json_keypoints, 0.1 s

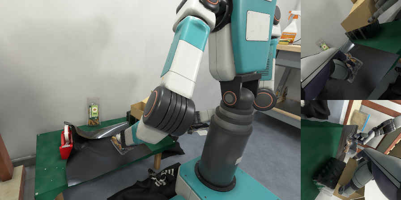R 348 121 97, 92 21 -34, -22 97 0, 58, tips 15 -6 122, 16 101 119, 7 33 70, -8 28 65, -16 31 56. L 297 343 39, 17 -4 -98, -95 24 -17, 0, tips 16 -52 119, 25 -63 123, 5 -37 117, -8 -29 65, -17 -31 57. Camera -305 608 622, 76 -49 -42, -51 -86 6
{"right": {"points": [238.1, 95.6, 137.5, 356.9, 82.9, 96.9, 339.6, 158.7, 97.1], "thumb": [14.7, -6.0, 122.5], "index": [15.7, 100.6, 119.5], "middle": [6.6, 32.8, 70.1], "ring": [-7.9, 28.5, 64.8], "little": [-16.5, 31.0, 56.4]}, "left": {"points": [276.9, 347.8, 157.5, 287.6, 345.3, 37.6, 306.7, 340.4, 41.1], "thumb": [15.6, -52.0, 118.6], "index": [24.7, -63.4, 123.0], "middle": [4.6, -36.9, 117.2], "ring": [-8.2, -28.6, 64.5], "little": [-17.3, -30.8, 56.8]}}

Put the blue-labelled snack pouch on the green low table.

{"right": {"points": [238.2, 95.5, 137.3, 355.4, 90.0, 96.9, 341.3, 151.5, 97.0], "thumb": [15.0, 8.2, 124.2], "index": [15.9, 91.7, 122.3], "middle": [6.6, 32.9, 70.1], "ring": [-8.1, 28.6, 63.0], "little": [-15.8, 31.1, 57.2]}, "left": {"points": [277.0, 347.8, 157.4, 280.0, 347.3, 36.1, 314.7, 338.5, 42.4], "thumb": [15.6, -28.0, 121.6], "index": [23.7, -72.4, 123.0], "middle": [7.6, -69.9, 123.2], "ring": [-8.2, -29.6, 70.5], "little": [-17.3, -30.8, 65.8]}}
